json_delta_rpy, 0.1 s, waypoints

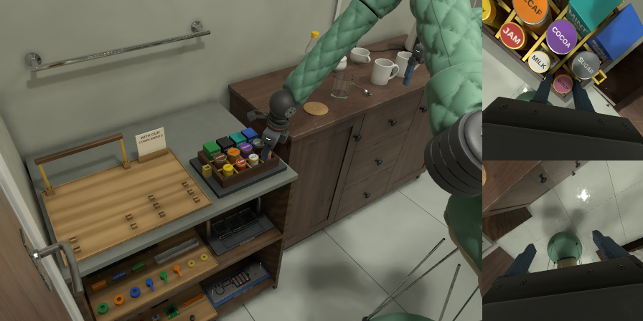R 631 -116 1018, 0 0 -100, 0 -100 0, 110. L 615 423 811, 12 14 -98, 77 -64 0, 39. Base. Camera -303 789 1609, 73 -22 -65, -26 -96 3

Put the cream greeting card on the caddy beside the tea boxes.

{"right": {"position": {"x": -0.4, "y": 0.1, "z": 0.3}, "rotation": {"roll": -0.1, "pitch": -0.1, "yaw": 0.0}}, "left": {"position": {"x": 0.8, "y": 1.4, "z": 23.6}, "rotation": {"roll": 0.7, "pitch": -0.2, "yaw": -0.3}}, "base": {"forward": 0.0, "left": 0.1, "turn_left": 0.1}}
